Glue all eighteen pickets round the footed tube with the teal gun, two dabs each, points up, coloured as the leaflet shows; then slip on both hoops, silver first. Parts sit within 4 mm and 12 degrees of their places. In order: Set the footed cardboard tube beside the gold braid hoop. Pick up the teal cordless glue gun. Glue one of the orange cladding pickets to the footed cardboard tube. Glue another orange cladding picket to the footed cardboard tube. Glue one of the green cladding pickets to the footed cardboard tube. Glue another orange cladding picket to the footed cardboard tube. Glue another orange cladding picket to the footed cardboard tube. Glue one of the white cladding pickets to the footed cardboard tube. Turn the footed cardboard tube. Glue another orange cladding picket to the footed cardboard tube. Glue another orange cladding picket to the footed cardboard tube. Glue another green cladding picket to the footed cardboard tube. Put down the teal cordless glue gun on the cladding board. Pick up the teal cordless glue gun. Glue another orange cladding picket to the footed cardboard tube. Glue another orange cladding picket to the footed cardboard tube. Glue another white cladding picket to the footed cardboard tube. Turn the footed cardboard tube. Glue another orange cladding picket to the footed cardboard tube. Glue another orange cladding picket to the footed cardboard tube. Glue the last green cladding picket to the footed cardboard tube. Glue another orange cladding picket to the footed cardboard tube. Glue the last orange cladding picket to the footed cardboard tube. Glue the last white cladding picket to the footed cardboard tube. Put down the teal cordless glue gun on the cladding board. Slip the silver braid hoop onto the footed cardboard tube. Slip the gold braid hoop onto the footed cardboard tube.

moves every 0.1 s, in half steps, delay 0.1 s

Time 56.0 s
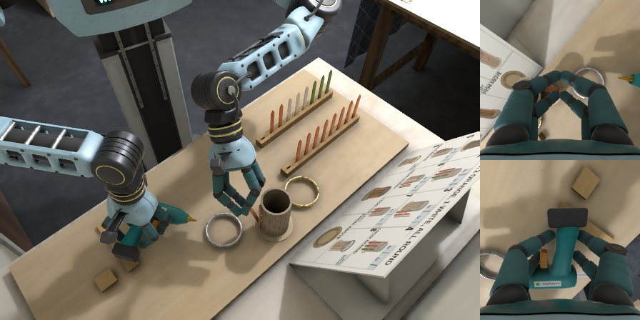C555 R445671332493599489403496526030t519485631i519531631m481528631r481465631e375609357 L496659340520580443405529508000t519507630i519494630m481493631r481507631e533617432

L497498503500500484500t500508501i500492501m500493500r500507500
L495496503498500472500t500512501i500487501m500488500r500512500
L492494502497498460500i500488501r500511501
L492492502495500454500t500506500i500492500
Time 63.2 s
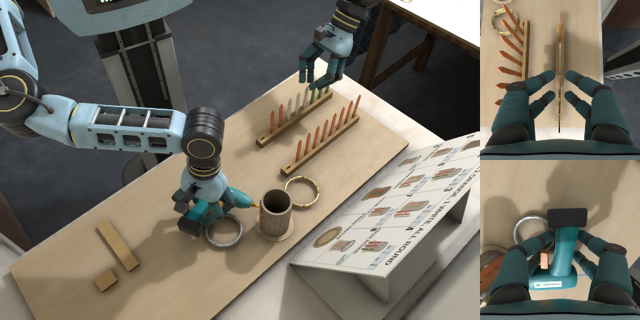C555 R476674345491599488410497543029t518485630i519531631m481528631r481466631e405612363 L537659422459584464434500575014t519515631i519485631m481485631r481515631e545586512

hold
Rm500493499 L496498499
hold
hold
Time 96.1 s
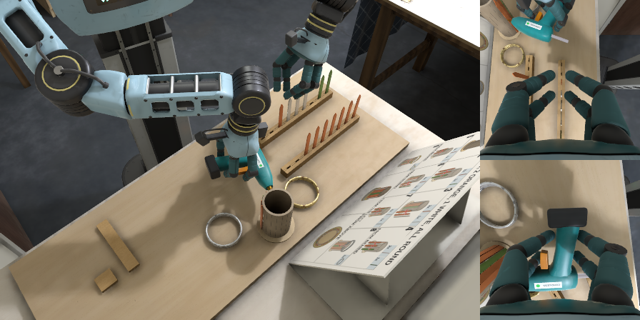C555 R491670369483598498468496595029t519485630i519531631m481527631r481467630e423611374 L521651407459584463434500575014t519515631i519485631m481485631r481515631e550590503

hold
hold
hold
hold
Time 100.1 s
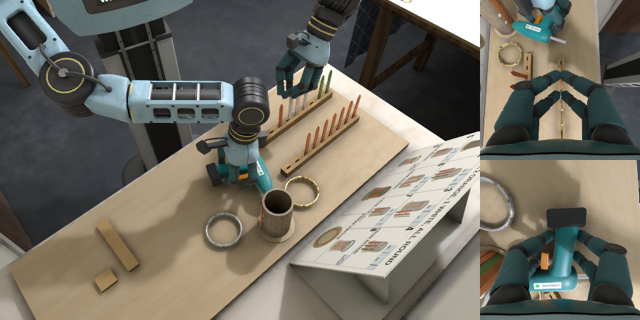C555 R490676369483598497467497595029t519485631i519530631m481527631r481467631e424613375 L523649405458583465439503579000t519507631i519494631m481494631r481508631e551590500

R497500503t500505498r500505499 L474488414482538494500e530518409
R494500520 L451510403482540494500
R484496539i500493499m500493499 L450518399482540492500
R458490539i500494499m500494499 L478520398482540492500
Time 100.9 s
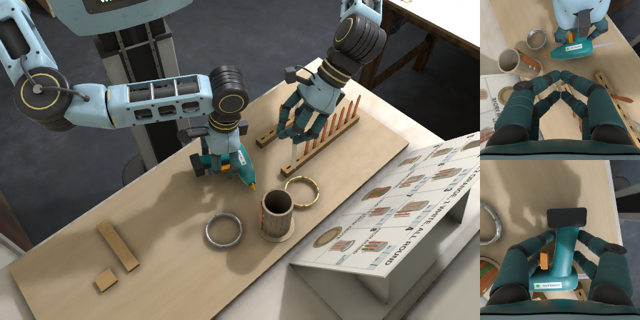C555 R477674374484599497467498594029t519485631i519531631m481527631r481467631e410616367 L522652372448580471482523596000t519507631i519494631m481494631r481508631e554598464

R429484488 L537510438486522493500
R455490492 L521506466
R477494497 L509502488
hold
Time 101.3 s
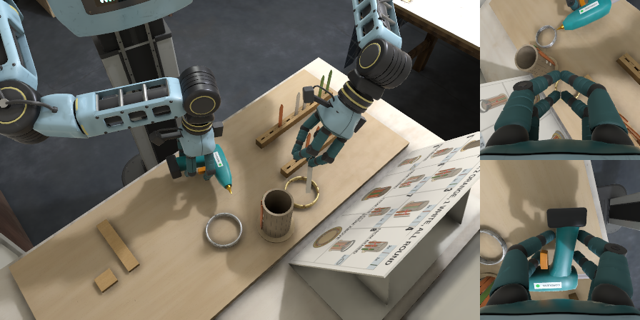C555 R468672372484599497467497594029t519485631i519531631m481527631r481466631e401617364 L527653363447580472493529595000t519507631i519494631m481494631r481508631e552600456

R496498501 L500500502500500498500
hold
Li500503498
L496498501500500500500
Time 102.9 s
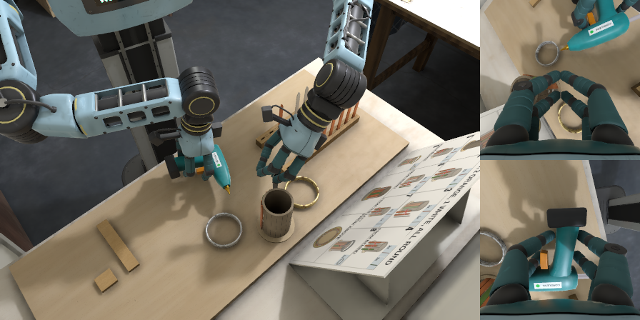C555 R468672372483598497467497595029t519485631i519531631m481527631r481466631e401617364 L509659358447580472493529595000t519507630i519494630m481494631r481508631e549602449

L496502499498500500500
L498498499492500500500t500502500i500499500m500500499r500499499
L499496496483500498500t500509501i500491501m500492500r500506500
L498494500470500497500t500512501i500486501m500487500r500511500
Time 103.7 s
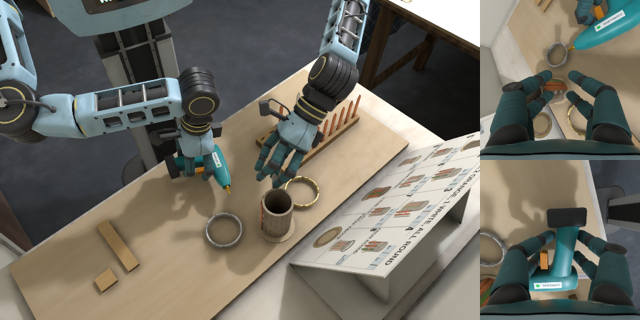C555 R468672372483599497467497595029t519485631i519531631m481527631r481466631e401617364 L509658357449572452494552585023t519520631i519481631m481481631r481519631e551604456

L498490500454500496500
L498490490467500497500
L499490478
L500492471e496500472
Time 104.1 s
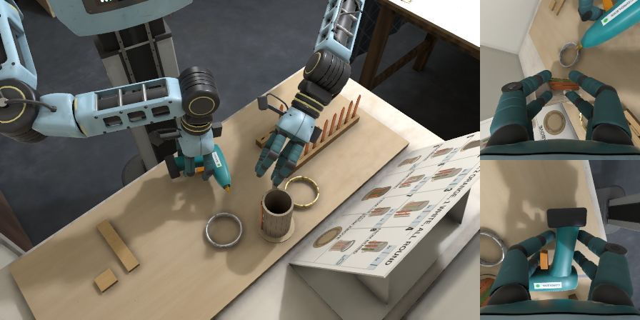C555 R468672372483598497467497595029t519485631i519531631m481527631r481466631e401617364 L509657356450558436495572569024t519520631i519480631m481480631r481520631e552608464

L498494472e495498470
L499496480
L497498488
L499498494
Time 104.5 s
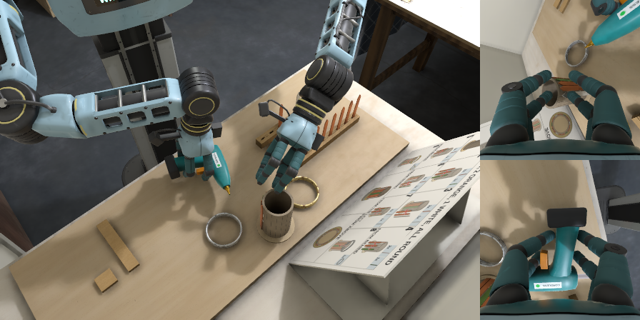C555 R468672372483598497467497595029t519485631i519531631m481527631r481466631e401617364 L509656351450558436495572569024t519520631i519480631m481480631r481520631e552607461

L497498497
L499498494
hold
L497498497
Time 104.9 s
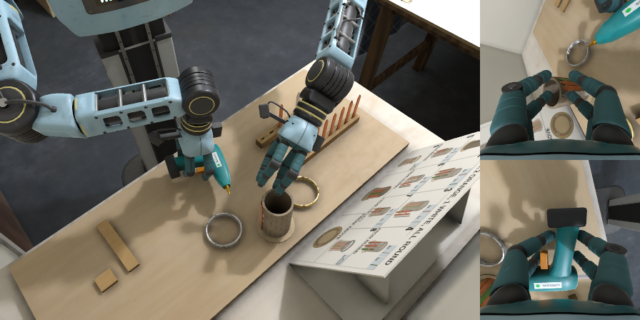C555 R468672372483598497467497595029t519485631i519531631m481527631r481466631e401617364 L509656350450558436495572569024t519520631i519480631m481480631r481520631e551608460

hold
hold
hold
R481498482500486500500 L495490503510502491500t500507500i500493500m500493500r500507500
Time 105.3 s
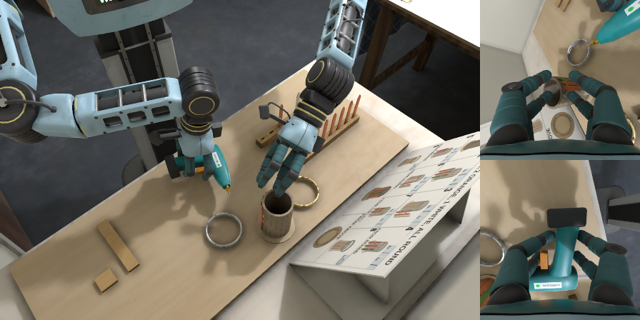C555 R468672372483598497467497595029t519485631i519531631m481527631r481466631e401617364 L509656350450558436495572569024t519520631i519480631m481480631r481520631e551608459

R466498461500472500500 L493484506521502483500t500519500i500481500m500481500r500519500
R454498445500462500500 L493476506528502477500t500521500i500478500m500478500r500522500
R451498439500460498500 L493476504531502474500
R453498439500460500500 L496476501531504474500
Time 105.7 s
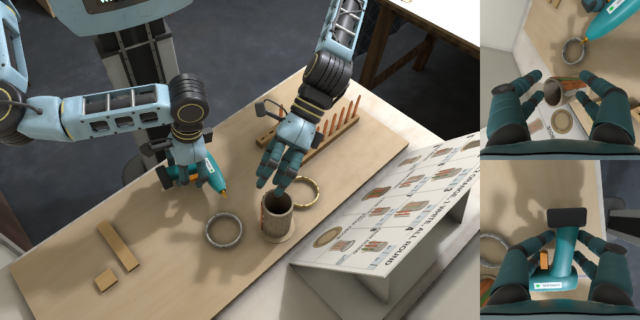C555 R463672365483598495453497588029t519485631i519531631m481527631r481466631e397616362 L509654351455569443502564577060t519539631i519463632m481463632r481537631e552604456

R457498438498458500500 L499478496531504474500
R461498437498458500500 L502482489531504474500
R463498437498458500500 L504486483531502472500
R464498434500460500500 L503492479531504472500
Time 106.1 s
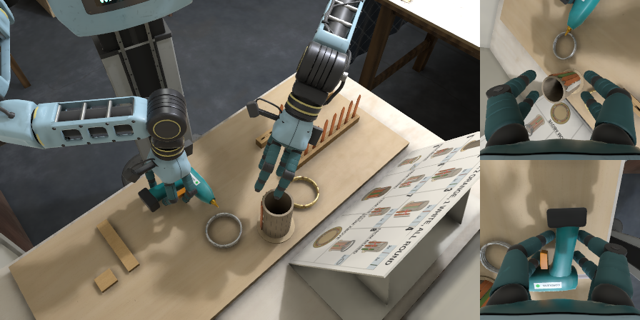C555 R455672353486598490430497572029t519485631i519531631m481527631r481466631e387612358 L510651350467586461514545588069t519543631i519457631m481457631r481543631e548596445

R466498434500460500500 L503498477531504472500
R470496433498460499500 L503502477531504474500
R473498435498458499500 L503502477529502475500
R474496434498458499500 L503502479529502473500
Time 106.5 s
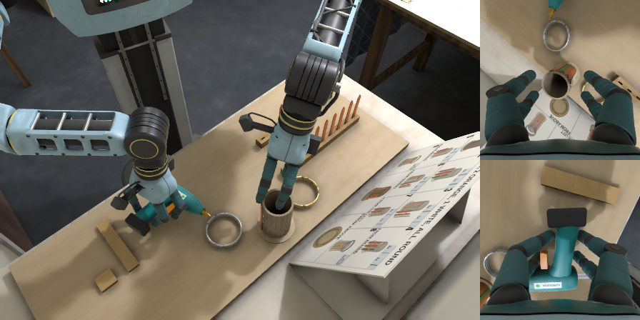C555 R450672341489598487415497553029t519485631i519531631m481527631r481466631e381609357 L511651346481596478521526594069t519543631i519457631m481457631r481543631e541593432

R476496434498458500500 L503502479529502473500
R481496435498460500500 L503502479529504473500
R484498440498462500500 L503504479527504475500
R488498458500474498500 L501502487520502481500
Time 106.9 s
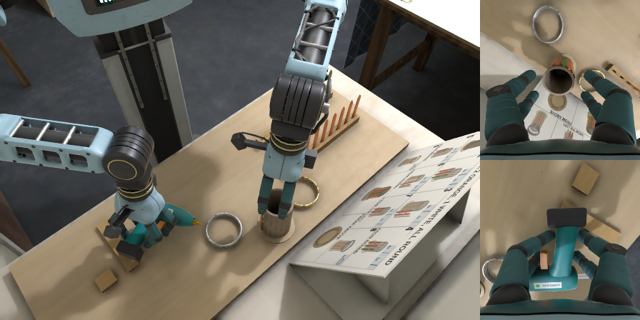C555 R447672331491598484406497533029t519485631i519531631m481527631r481466631e378608357 L512652342494600494525508597069t519543631i519457631m481457631r481543631e532591423

hold
hold
L501498504
R501496504498500500500
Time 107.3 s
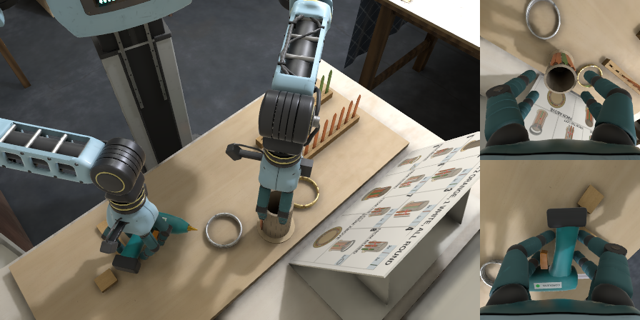C555 R446672326494598484403498524029t519485631i519531631m481527631r481466631e376607357 L512652341500600501526499597069t519543631i519457631m481457631r481543631e524590417

hold
R500498502
hold
hold
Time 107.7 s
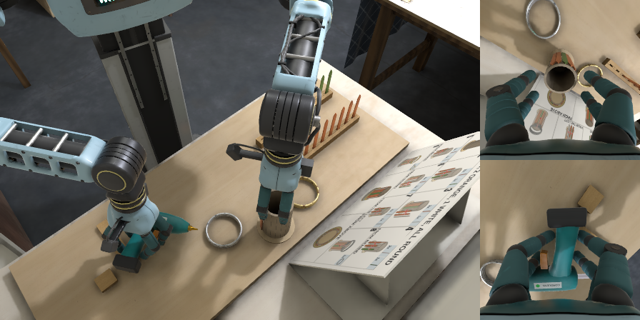C555 R446672326493598483403498524029t519485631i519531631m481527631r481466631e376607357 L512652341500600500526500597069t519543631i519457631m481457631r481543631e524590417

R501498506 L501500506
R503498505
R503498505 L501500506
hold
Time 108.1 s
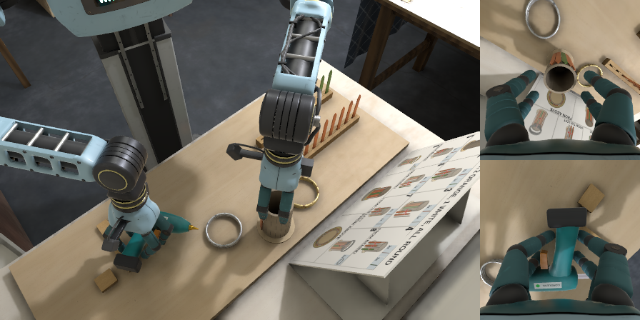C555 R446672327493598483403498524029t519485631i519531631m481527631r481466631e377607357 L513652341500600500526500597069t519543631i519457631m481457631r481543631e524591417

hold
hold
L501516504e492502494
L501534504
L501548504
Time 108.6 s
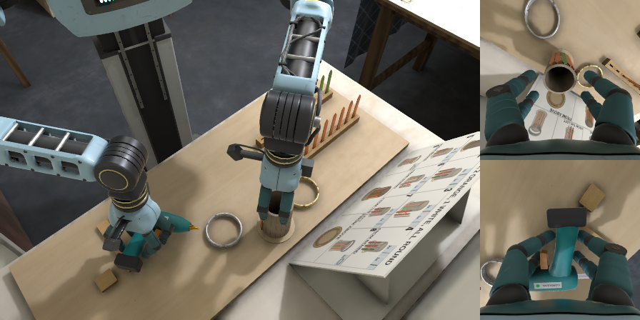C555 R446672327493598483403498524029t519485631i519531631m481527631r481466631e377607357 L513655341500600500526500597069t519543631i519457631m481457631r481543631e524591417

L500546502t500494500i500505500m500506500r500494500
L500532502t500488500i500512500m500512500r500488500
Lt500489500m500512500r500488500
L499502504t500498500i500503500m500503500r500496500
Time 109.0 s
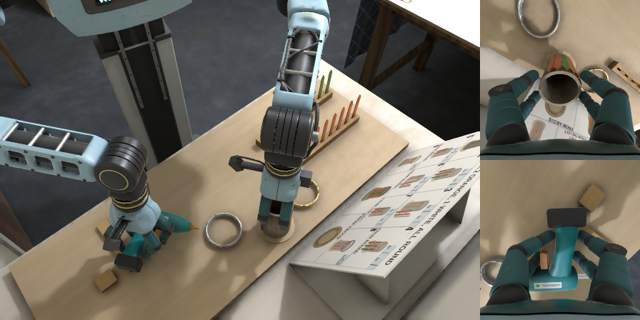C555 R447672327493598483403498524029t519485631i519531631m481527631r481466631e377607357 L513661341500600500526500597052t519533631i519465631m481466631r481534631e523594416

Lt500495499i500508499m500508499r500492499
Lt500491498i500513498m500512498r500488498
Li500514497m500513497
Lm500511498
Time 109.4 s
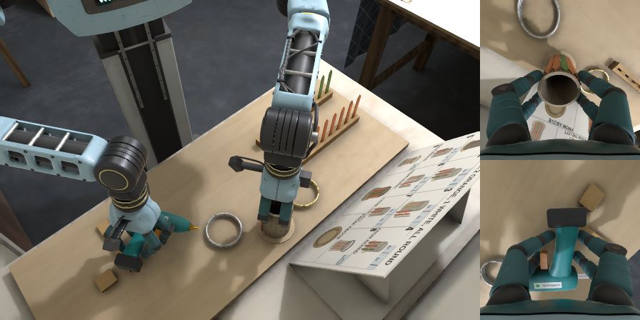C555 R447672327493598483403498524029t519485631i519531631m481527631r481466631e377607357 L513661341500600500526500597049t519532631i519467631m481468631r481529631e523594417

Li500512498
L499496504500492500500
L499494504500480500500
L501494504500460500500
L501496504500440500500
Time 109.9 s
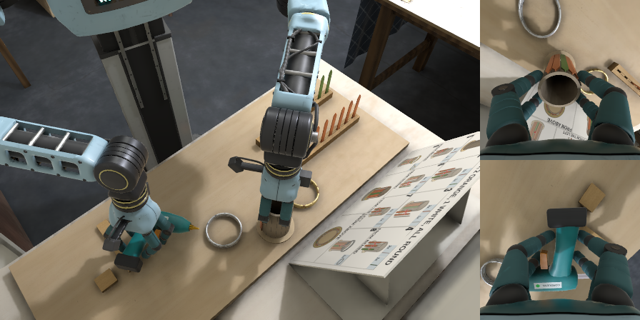C555 R447672327493598483403498524029t519485631i519531631m481527631r481466631e377607357 L513661341500600500522500598049t519532631i519468631m481469631r481529631e523594417

L501498504500418500500
L499498502500402500500
L499498502500390500500e493496496
L499498504500384500500
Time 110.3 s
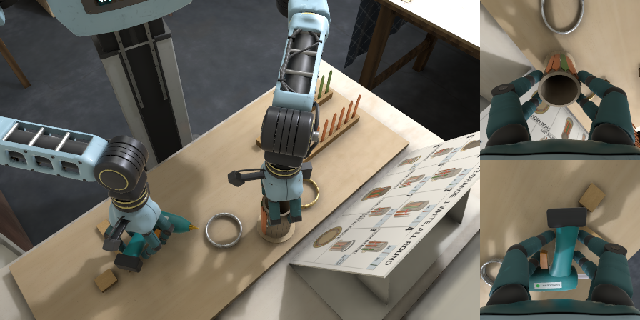C555 R447672327493598483403498524029t519485631i519531631m481527631r481466631e377607357 L513661341500600500478500598049t519532631i519468631m481469631r481529631e523594417

L499498504500382500500
L499496504500380500500
L499498504500382500500
L501498504500386500500e495498495
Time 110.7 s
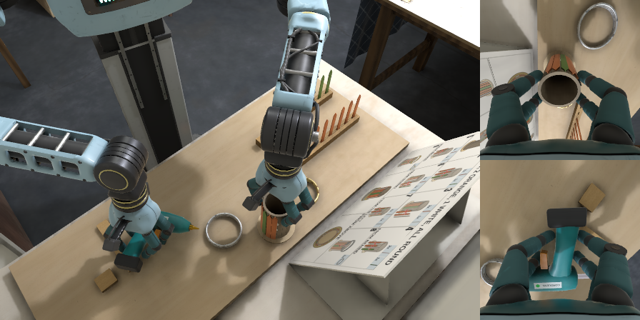C555 R447672327493598483403498524029t519485631i519531631m481527631r481466631e377607357 L513661341500600501420500561049t519532631i519468631m481469631r481529631e523594417

L501500504500400500500
L501500504500416500500
L499500504500438500500
L499500504500458500500t500494499i500509499m500508499r500493499
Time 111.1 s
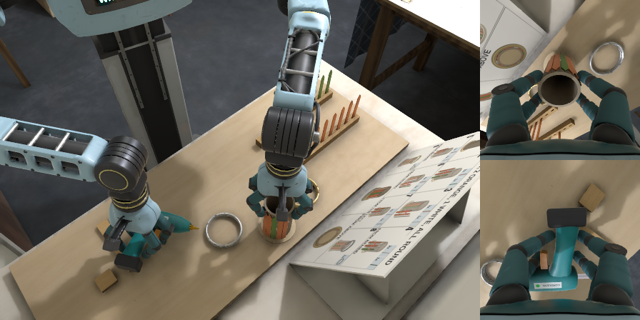C555 R447672327493598483403498524029t519485631i519531631m481527631r481466631e377607357 L513661341500600500400500503049t519532631i519468631m481469631r481529631e523593417

L499498502500478498500t500498500i500503500m500503500r500498500
Lt500501500i500499500m500499500r500501500
L499498504t500503500i500497500m500497500r500503500
Lt500505500i500495500m500495500r500505500
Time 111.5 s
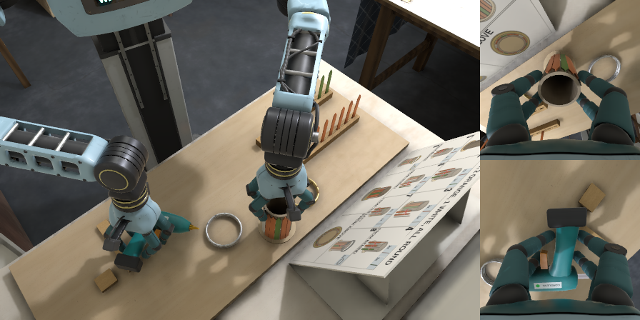C555 R447672327493598483403498524029t519485631i519531631m481527631r481466631e377607357 L513661341500600500401500484052t519534631i519466631m481467631r481531631e523593416

Lt500509500i500491500m500491500r500512500
Lt500506500i500494500r500509500
Lt500503500m500495500
Lm500499500
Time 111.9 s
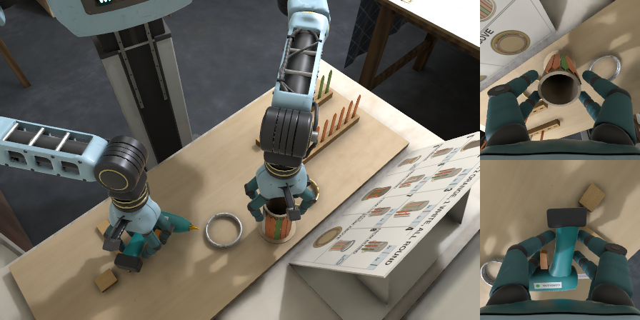C555 R447672327493598483403498524029t519485631i519531631m481527631r481466631e377607357 L513661341500600500401500484066t519541631i519459631m481460631r481540631e523593417

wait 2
L499474502
L499450504498500499500
L490432509488502493500
L477436518478504485500t500494500i500506500m500506500r500494500e543452533
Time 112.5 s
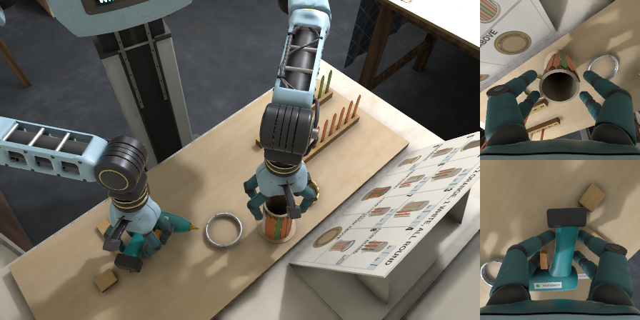C555 R447672327493598483403498524029t519485631i519531631m481527631r481466631e377607357 L513656341501600499401501484066t519542631i519459631m481459631r481541631e525590418

L462456529468506479500t500488500i500512500m500512500r500488500e548452538
L447478537466508475500t500488500i500512500m500512500r500488500
L438494543466508475500t500488500i500512500m500512500r500488500
L434502542466508475500t500498500i500503500m500503500r500497500
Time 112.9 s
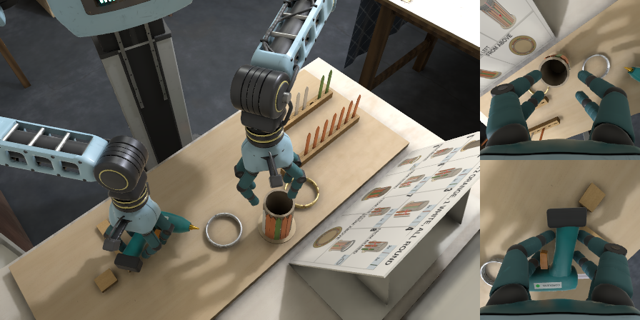C555 R447672327493598483403498524029t519485631i519531631m481527631r481466631e377607357 L508649344512598483401510486048t519531631i519468631m481468631r481532631e532584423

L434506542466508475500t500494499i500509498m500509498r500491498
L436506542466508475500t500499500i500502500m500502500r500498500
L438506541468506477500t500495499i500507499m500507499r500494499e485484489
L445504537471506480500t500498501i500501501m500501501r500499501
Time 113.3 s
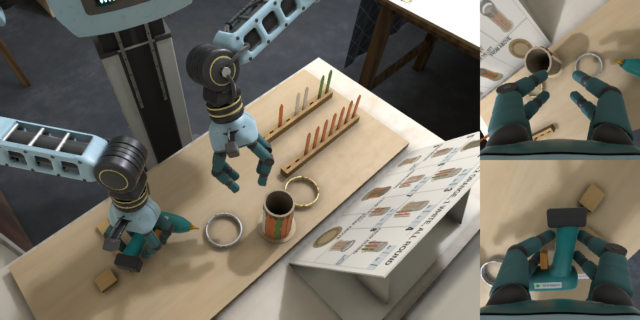C555 R447672327493598483403498524029t519485631i519531631m481527631r481466631e377607357 L496650351527588460404523487033t519525631i519476631m481476631r481524630e533580425

L463502527480504486500t500497499i500504499m500504499r500496499
Lt500501500i500499500m500499500r500501500
L495500505t500501500r500501500
Lt500501501
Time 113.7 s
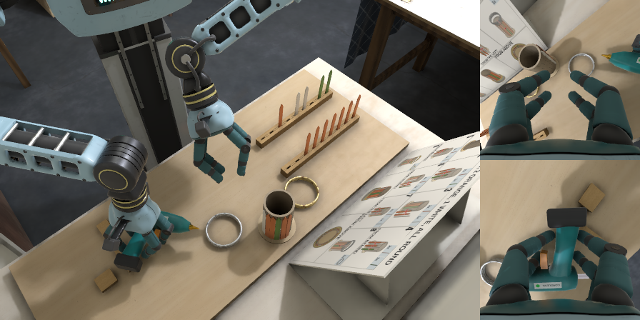C555 R446672327493598483403498524029t519485631i519531631m481527631r481466631e377607357 L490650355532580449405529486029t519523630i519478630m481478630r481522630e531579423

Lr500501501
Ri499494499m499494499
hold
L503498505500502500500t500495500i500504501m500504501r500495500
L520498514501512504500
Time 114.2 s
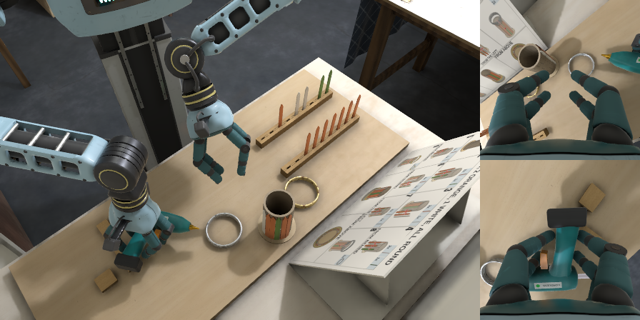C555 R446672327493598483403498524029t519485631i519531631m481527631r481467631e377607357 L490650355532580450405529487029t519522631i519477631m481478631r481522631e531579423

L537498526502524508500t500494500i500504500m500504500r500495500
L554500537505534511500t500495500i500506500m500505500r500495500
Ri499494499m499493499 L559500542505540511500t500497499i500505499m500505499r500496499e573498594
R501496504i499494499m499493499 L561500543505542511500t500494498i500510497m500510497r500491497e567496602
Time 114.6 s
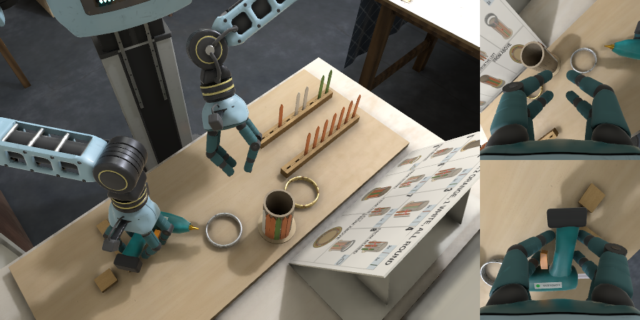C555 R447672327493598483403498524029t519485631i519531631m481527631r481467631e377607357 L497650360519583447403524504016t519516631i519483631m481483631r481516631e542578435

R503496503i499494499m499493499 L561498541503542514500t500498499i500502499m500502499r500498499
R520494508i499494499m499493498 L559500542505542513500t500496499i500505498m500505498r500495498
R545488510502500500500i499494499m499493498 L561500541505542513500t500502501i500497501m500497501r500503501
R578484517i499494499m499493498 L561500543505542513500m500497502r500503502
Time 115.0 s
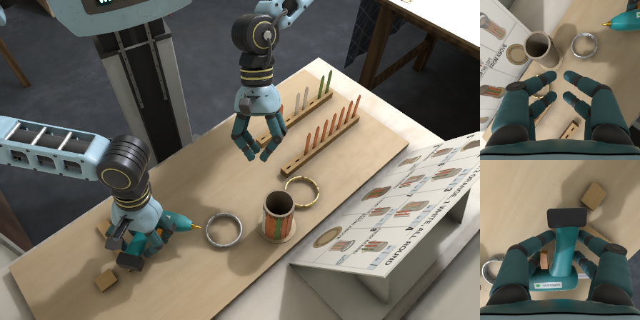C555 R450672328493598483403498525029t519485631i519531631m481527631r481467631e380607357 L507651367499585447406517529008t519512630i519488629m481488629r481512629e551579454

R601480520i499494499m499494499 L563500543503542514500i500497502m500497502r500503502
R613480525500498500500i499494499m499494499 L563498541503542512500
R612480523i499494499m499494499 L563498541503542512500
R593486522i499494499m499493499 L561498541505542511500
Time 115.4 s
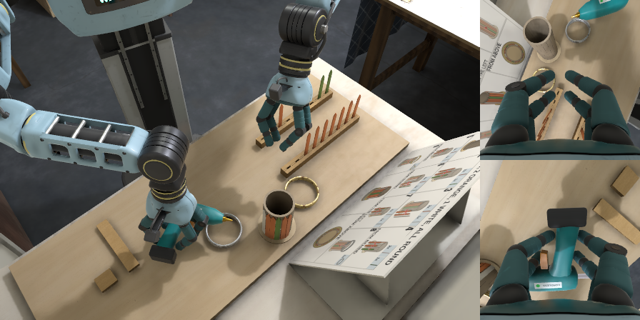C555 R466669330493598484403497524029t519485631i519531631m481527631r481467631e393607358 L517651373482585451413510549013t519515631i519485631m481485631r481515631e554581466

R572490516i499494499m499493499 L558500540505542511500
R540496511i499494499m499493499 L556500538505542511500e502514524
Ri499494499m499493498 L549500536505540511500e500510510
Ri499494499m499493498 L533496525504528507500e500504502
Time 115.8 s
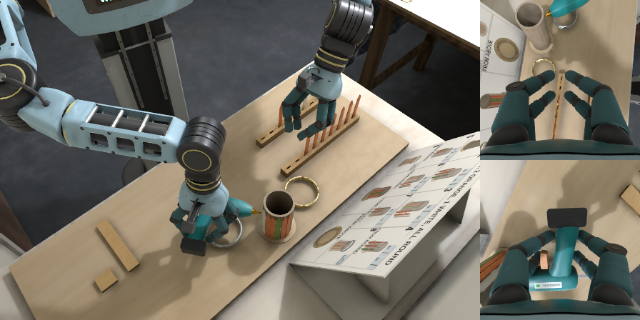C555 R478668333493598484403497524029t519485631i519531631m481527631r481467631e407605362 L527651380465584460428503569013t519515631i519485631m481485631r481515631e555585476

R496498501i499494499m499493498 L513498513e500502500
Ri499494499m499494499
Ri499494499m499494499
Ri499494499m499494499
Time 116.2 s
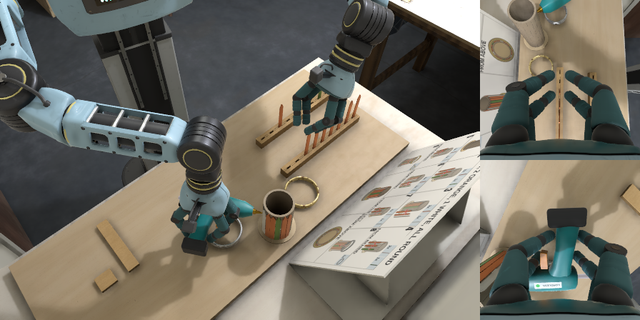C555 R478668333493598484403497524029t519485631i519531631m481527631r481467631e407605362 L530651382459584464434500575013t519515631i519485631m481485631r481515631e555586477

Ri499494499m499493499
Ri499494499m499493499
R496498499i499494499m499493499
R494498499i499494499m499493498 L496498499
Ri499494499m499493498
Ri499494499m499493498
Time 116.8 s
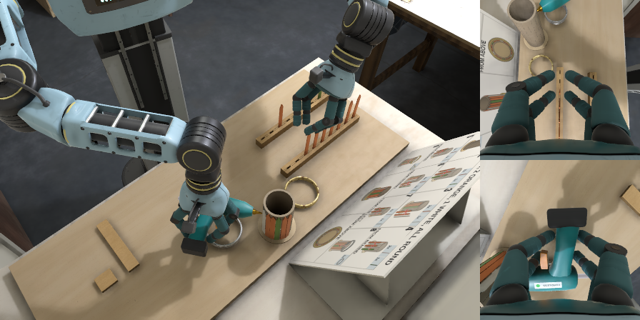C555 R477668332493598484403497524029t519485631i519531631m481527631r481467631e407605362 L530651382459584464434500575013t519515631i519485631m481485631r481515631e555586476

Ri499494499m499494499 L496498501
Ri499494499m499494499
Ri499494499m499494499
Rt500507497i499489498m499489497r499510498
Rt500511496i499483496m499483495r499516496
Ri499483496m499483495
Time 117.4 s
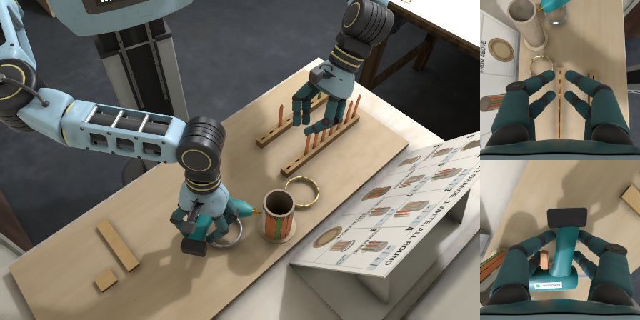C555 R477668333493598484403497524028t519486630i519530631m481527631r481469630e407606362 L530651382459584464434500575013t519515631i519485631m481485631r481515631e555585476

Rt500511496i499483496m499483495
Ri499483497m499483496r499511498
Ri499483496m499484495
hold
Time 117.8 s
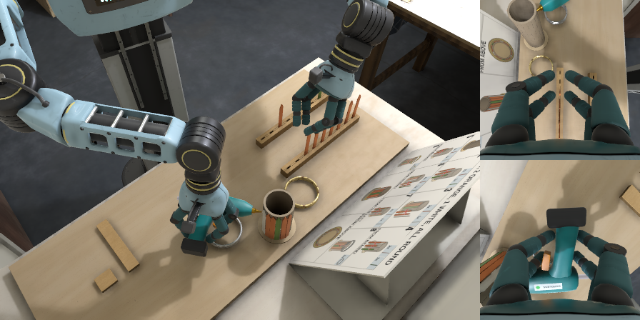C555 R477668333493598484403497524028t519486631i519530631m481526631r481471630e407606362 L530651382459584464434500575013t519515631i519485631m481485631r481515631e555585476

hold
Rt500510496i499485496m499486496r499509498 L496508501
Rt500508497i499488497m499488497r499506499 L496520501
Rt500507497i499490498m499490498r499505499 L496530501
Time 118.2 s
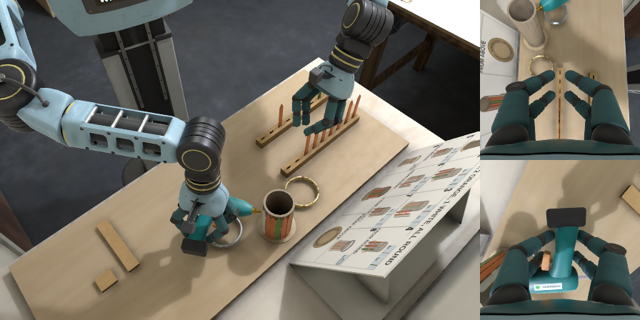C555 R477668333493598484403497524028t519485631i519529631m481526631r481470630e407605362 L530652382459584464434500575013t519515631i519485631m481485631r481515631e555586476

R496500501t500506498i499492499m499492499r499504500 L499534502
R496520501i499492498m499493498r499504499 L499532502
R496538501i499493499m499493499 L499526502
R497538503t500505499i499493499m499493499 L497516503
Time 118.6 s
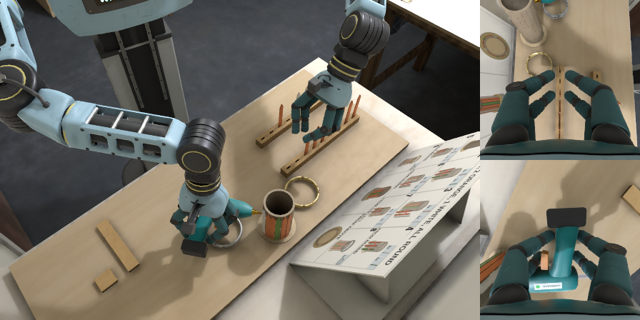C555 R477671332493598484403497524029t519485631i519530631m481527631r481467630e408607362 L530658382459584465434500575013t519515631i519485631m481485631r481515631e555587475

Ri499493499m499493499r499505500
Ri499493499m499493499 L496500501
Rt500505498i499493499m499493498r499504500
Ri499494499m499493498
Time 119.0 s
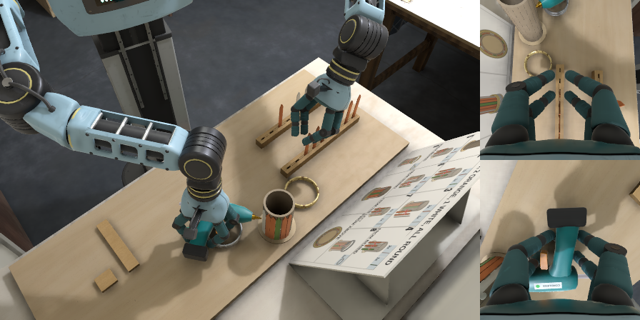C555 R477674333493598484403497524029t519485631i519531631m481527631r481467631e408608363 L530659382459584464434500575013t519515631i519485631m481485631r481515631e556588474

Ri499494499m499494498
Rt500508497i499488498m499489497r499511498 Lt500496500i500506500m500505500r500495500
Rt500511496i499483496m499483496r500516497
Ri499483496m499483496 Lt500496500i500506500m500506500r500495500
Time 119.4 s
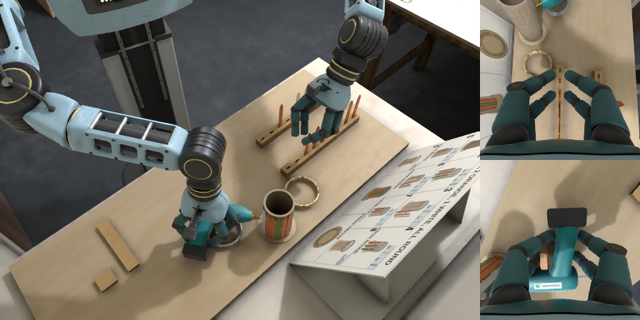C555 R477674333493598484403497524029t519486631i519530631m481527631r481468631e408608363 L530659382459584464434500575009t519513631i519487631m481487631r481513631e555588474

Ri499483496m499484496 Lt500496500i500506500m500506500r500495500
Ri499484496m499484495r500511497 Lt500496500i500506500m500506500r500495500
Ri499484496m499484495 Lt500496500m500505500r500495500
Li500501499m500502499r500499499
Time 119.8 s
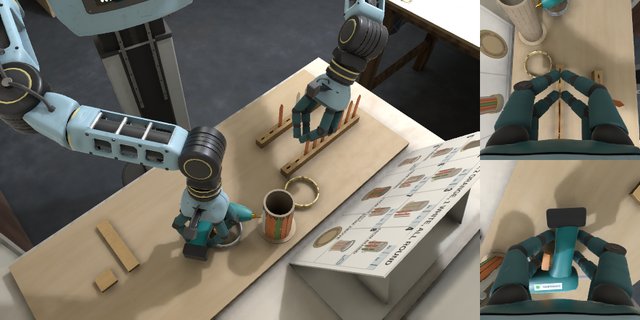C555 R477674333493598484403497524028t519486631i519530631m481526631r481471630e408608363 L530659382459584464434500575000t519508631i519494632m481493632r481508632e555588474

Lt500497499i500506497m500507497r500494497
Li500506497m500506497
hold
Lt500498499
hold
Rt500509497i499487497m499487497r500507499 L496484501
Rt500508497i499489497m499490497r500505499 L498458500
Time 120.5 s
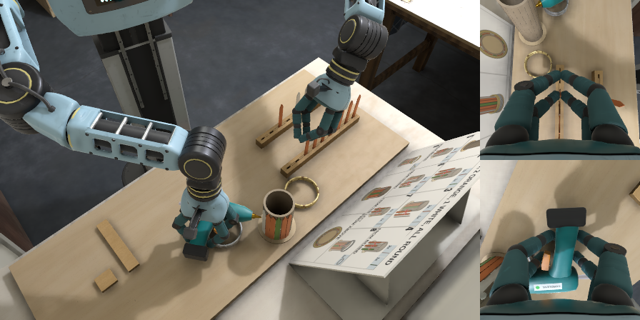C555 R477674333493598484403497524028t519486631i519530631m481526631r481471630e408608363 L530659382459584464434500575000t519507631i519495631m481494631r481508631e555588474

Rt500507498i499491498m499491498r500504500 L491438498500492498500
Rt500506498i499492499m499492498r500504500 L480434494499478494500
Ri499492499m499493498 L463448484496466491500e497472507
Rt500505498i499493499m499493498r500505499 L449470473495458487500e498474484
